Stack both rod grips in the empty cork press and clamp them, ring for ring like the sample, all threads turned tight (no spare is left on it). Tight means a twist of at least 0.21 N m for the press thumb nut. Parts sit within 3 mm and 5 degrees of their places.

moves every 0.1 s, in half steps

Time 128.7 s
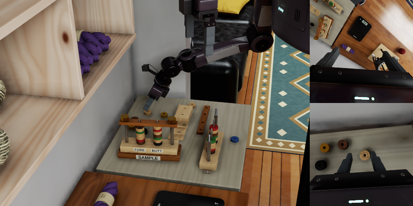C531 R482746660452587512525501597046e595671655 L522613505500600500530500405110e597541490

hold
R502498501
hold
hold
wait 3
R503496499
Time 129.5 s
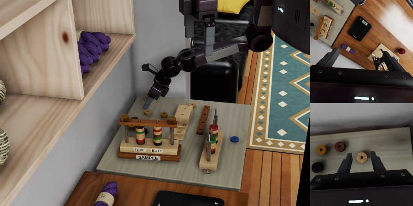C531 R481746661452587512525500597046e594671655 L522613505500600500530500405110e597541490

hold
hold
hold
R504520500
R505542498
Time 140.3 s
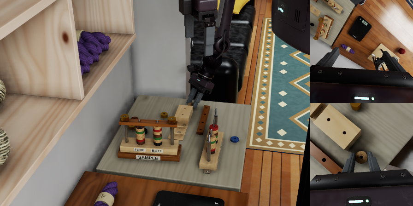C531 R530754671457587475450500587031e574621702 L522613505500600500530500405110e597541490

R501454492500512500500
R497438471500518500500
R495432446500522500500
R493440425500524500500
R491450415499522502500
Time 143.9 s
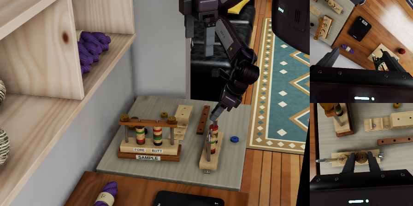C531 R544723596451586513526500597031e552647671 L522613505500600500530500405110e597541490

R504536502
R504534502
R504526502
R503514499
R503504499
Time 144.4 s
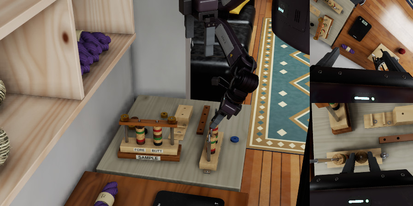C531 R544731596452586513526500597031e553649669 L522613505500600500530500405110e597541490

hold
hold
R504498502500500500515
hold
hold
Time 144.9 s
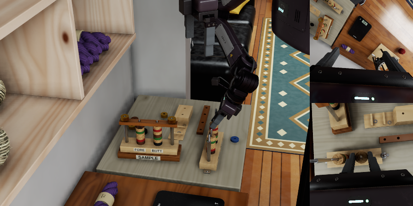C531 R544731596452587513526500597038e553649669 L522613505500600500530500405110e597541490

R503500499
hold
hold
R493490506
R478476517
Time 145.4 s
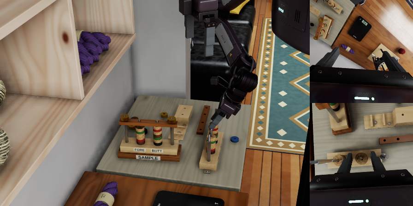C531 R542729597452587513526500597046e553649670 L522613505500600500530500405110e597541490

R458478532
R434498548
R419516557
R415522561
R415522561
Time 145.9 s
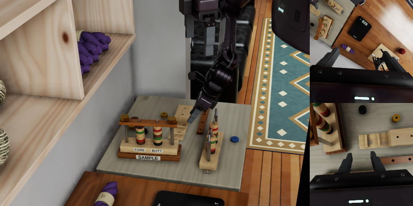C531 R522731610452587513526500597046e569649683 L522613505500600500530500405110e597541490

R413522561
R410520562
R410520562
R411522560e505512489
R413522561
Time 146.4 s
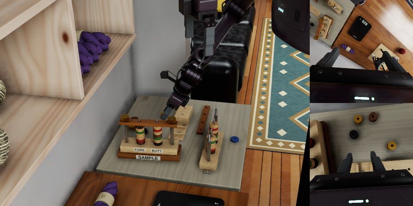C531 R498738627452587513526500597046e577651683 L522613505500600500530500405110e597541490

R416522560
R412518558
R414520559
R416520558
R429516550
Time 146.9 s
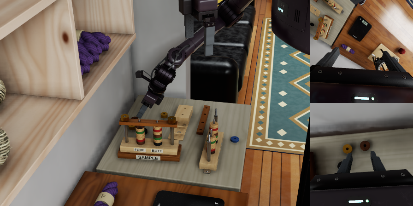C531 R473745643452587513526500597046e569653678 L521613505500600500530500405110e597541490

R448510534
R472504520
R491500507
hold
hold
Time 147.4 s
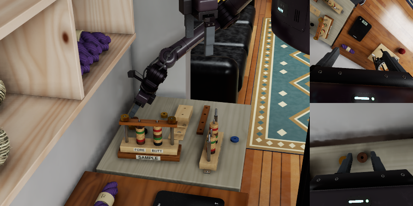C531 R468746647452587513526500597046e564653675 L522613505500600500530500405110e597541490

hold
hold
R503518499
R504538500
R504538500500498500500
R503526499
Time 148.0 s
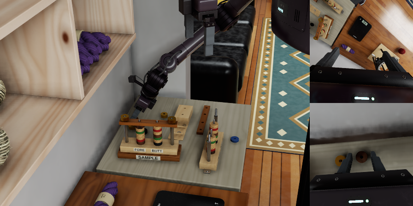C531 R468753647452587512525500597046e563655671 L522613505500600500530500405110e597541490

R503512499
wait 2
R503498499
hold
R503498499500500500460
R503496499500500500460
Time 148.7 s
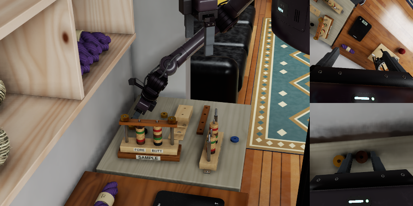C531 R468755647452587512525500597046e563656670 L522613505500600500530500405110e597541490

R503496499500500500460
hold
R502498501500500500464
hold
R509488493
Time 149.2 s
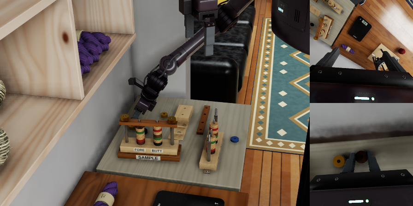C531 R468754647452587512525500597030e563655670 L522613505500600500530500405110e597541490

R520468485
R540454473e529496528
R563448460
R578448451
R583450449
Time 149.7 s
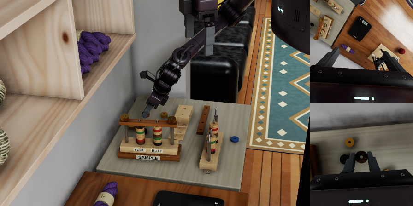C531 R482742638452587512525500597030e571653679 L522613505500600500530500405110e597541490

R584452447500502500500
R584452447
R584452447
R584454447
R583452449
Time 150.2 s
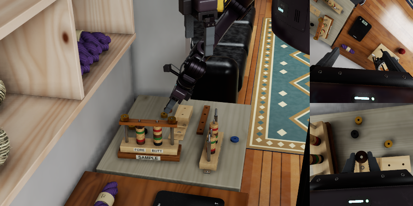C531 R505729623452587512526500597030e578649686 L522613505500600500530500405110e597541490

R584452447
R582456441
R575462432
R564470421
R552478409
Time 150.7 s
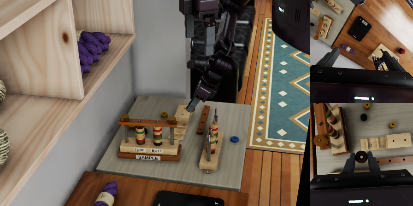C531 R525719605452587513526500597030e572648685 L522613505500600500530500405110e597541490

R542488403
R535496402
R528500414
R520500439
R511498465
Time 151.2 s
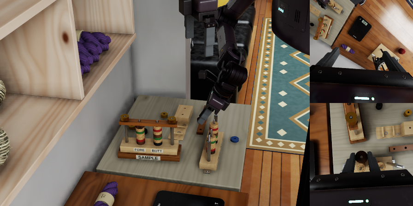C531 R532718583452587513526500597030e562657667 L522613505500600500530500405110e597541490

R506498487
hold
R501500503
hold
hold
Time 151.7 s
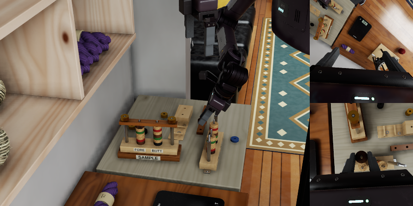C531 R532718583452587512526500597030e562658665 L522613505500600500530500405110e597541490

R517506496
R533512490
R540512489
R537512490
R523516492
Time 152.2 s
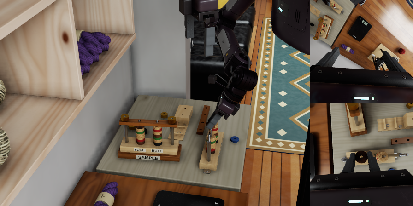C531 R540721580452587513526500597030e559658662 L522613505500600500530500405110e597541490

R507520499
R504528502
R504536502
R504534502
R501526503
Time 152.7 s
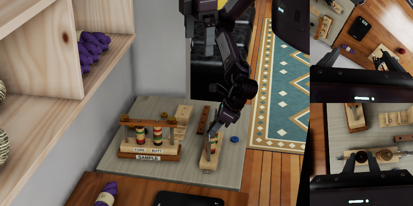C531 R540729580452587513526500597030e558658660 L522613505500600500530500405110e597541490

R501514503
R502504501
hold
hold
R502498501500500500516
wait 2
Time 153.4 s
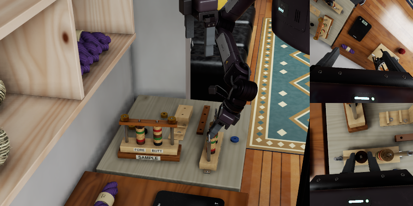C531 R540731580452587512526500597034e558658660 L522613505500600500530500405110e597541490

hold
hold
hold
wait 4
R502482501
R501460503
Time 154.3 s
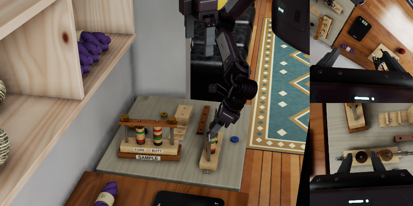C531 R540728580452587513526500597046e558658660 L522613505500600500530500405110e597541490

R494440513497498501500
R483426530493498501500
R466446553483496499500
R454482572475492498500
R460502583475496498500
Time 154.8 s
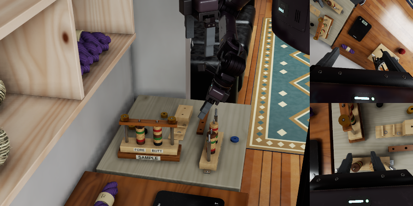C531 R531716593453588498522514597046e566650679 L522613505500600500530500405110e597541490

R475506583477504497500e565444582
R497506579485522494500e565468552
R512502573495544487500e581512515
R527502570499556482500e612548483
R534502573499560482500e643560457
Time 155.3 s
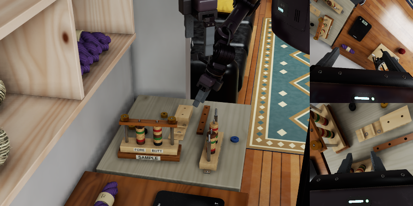C531 R532717612461592501549520585046e588647690 L522613505500600500530500405110e597541490

R539508576497562481500e660562432
R536518574497562481500e652556404
R531530570495564481500e625548386
R523542562491564481500e587542383
R516554555489562485500e550534389
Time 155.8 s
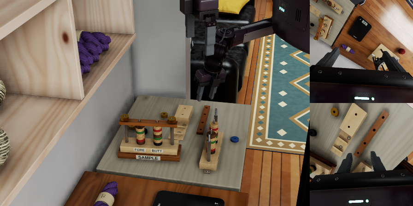C531 R540725633485598512592510537046e624659666 L522613505500600500530500405110e597541490

R510562548487562486500e523532401
R505566544486562487500e504528410
R503566543484562491500e491524420
R506558537485552494500
R503544528488540497500
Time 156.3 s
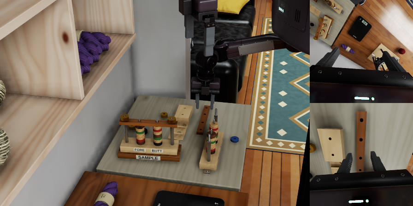C531 R542743644499600502599501483046e626667642 L522613505500600500530500405110e597541490

R502526516492524499500
R501508507498510499500
hold
R502498501
hold
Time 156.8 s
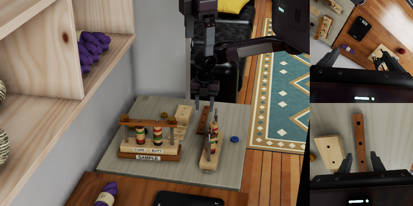C531 R541745646500600500597500476046e625668639 L522613505500600500530500405110e597541490

R502508501
R502524501
R500536500
R500540500
R500536500
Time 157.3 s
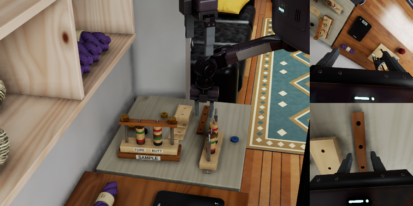C531 R541753646500600500597500476046e624667645 L522613505500600500530500405110e597541490

R502526501
R503514499
hold
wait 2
R502500501
R502500501500500500460
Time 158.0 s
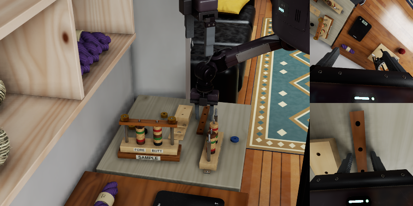C531 R541756646500600500597500476046e623667648 L522613505500600500530500405110e597541490

R502498501500500500460
R502498501500500500460
hold
hold
R501498498499500502464
hold
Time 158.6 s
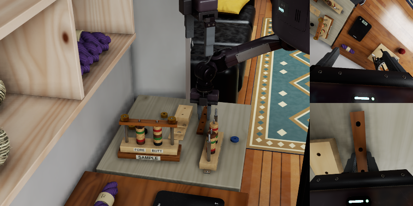C531 R541756646500600500597500476025e623667648 L522613505500600500530500405110e597541490

R502500501
R502488496
R500470485
R498448469
R497430455
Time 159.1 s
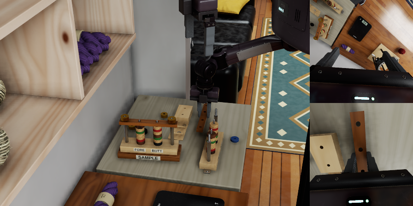C531 R541750642499600500597501476025e624667644 L522613505500600500530500405110e597541490

R497422442
R493426430
R492434423
R492444418498502499500
R491450414
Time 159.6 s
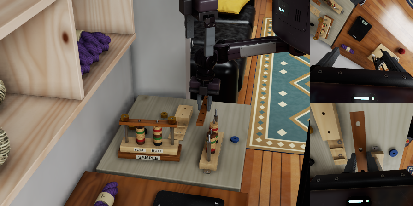C531 R539731623499600500597500475025e625668635 L522613505500600500530500405110e597541490

R491452414
R491452414
R492454416500500500500
R495462430
R497474451
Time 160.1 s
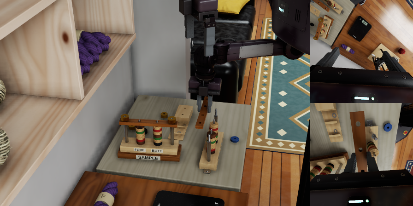C531 R536719600499600500597500475025e618670633 L522613505500600500530500405110e597541490

R499484471
hold
hold
R501500503
hold
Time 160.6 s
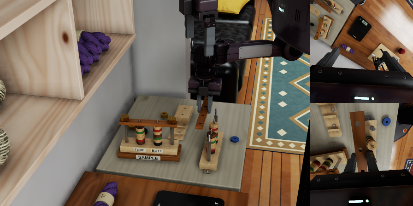C531 R536717597500600499597500475025e617671632 L522613505500600500530500405110e597541490

R509502495
R525508482
R536512476e504498537
R536512476e502498540
R529510482
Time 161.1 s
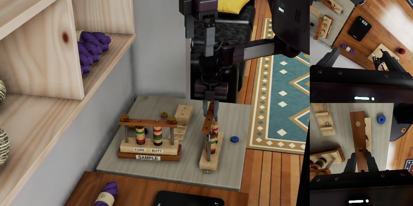C531 R542719592500600500597500475025e618670639 L522613505500600500530500405110e597541490

R514510493
R503510499
R500510500
R500508500
hold
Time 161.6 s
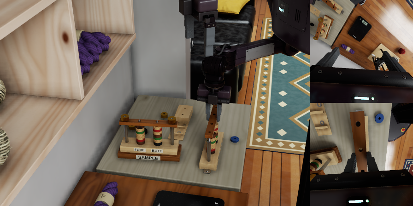C531 R543722591500600500597500475025e617670641 L522613505500600500530500405110e597541490

hold
R504498502
hold
hold
R502514501
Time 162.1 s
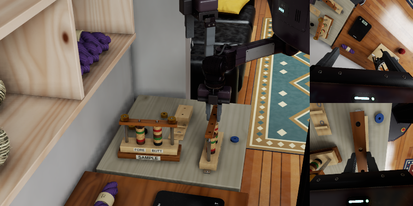C531 R544723591500600499597500475025e618670641 L522613505500600500530500405110e597541490

R502528501
R501530503
R501522503
R502512501
hold
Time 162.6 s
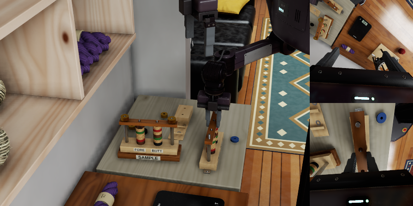C531 R544729591500600499597500475025e615670644 L522613505500600500530500405110e597541490

R502500501
hold
R502500501500500500515
hold
hold
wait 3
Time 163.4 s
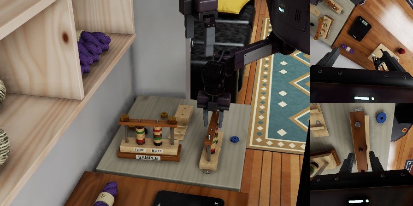C531 R544729591500600500597500475040e615670644 L522613505500600500530500405110e597541490

R502496501
R502484501
R499472506
R484466528
R469470552
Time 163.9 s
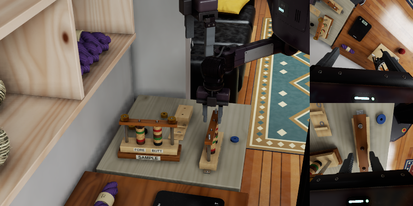C531 R542724593500600500597500475040e618670641 L522613505500600500530500405110e597541490

R457490571
R451514579
R450530581
R451538579
R454548572
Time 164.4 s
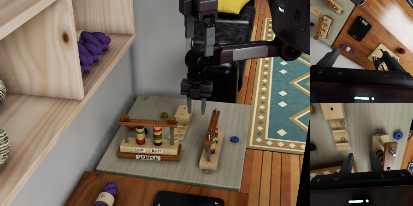C531 R529728614500600499597500475040e615671633 L522613505500600500530500405110e597541490

R461560566
R467566558
R471566548
R481552535
R488534523
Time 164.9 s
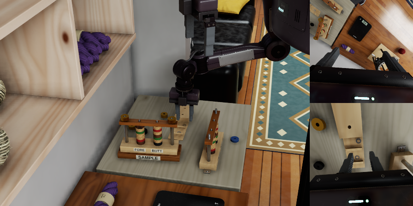C531 R520745628500600499597500475040e606673639 L522613505500600500530500405110e597541490

R496514509
R501502503
hold
hold
R507512518500500500488
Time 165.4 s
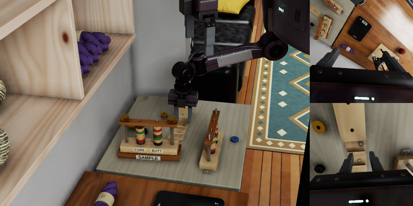C531 R519747629500600500597500475040e605673640 L522613505500600500530500405110e597541490

R514524534
R510530526
R504532511
R502524501
R501516498
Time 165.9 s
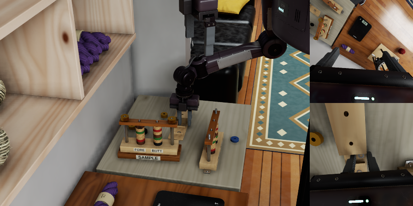C531 R520755634500600499597500475028e604673644 L522613505500600500530500405110e597541490

hold
R503504499
hold
hold
R504504500500500500497
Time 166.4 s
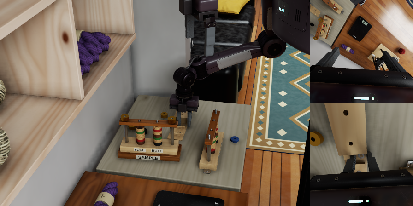C531 R520755634499600500597501475028e604673644 L522613505500600500530500405110e597541490

hold
hold
R504504500499500497497
hold
R503504499498500499497
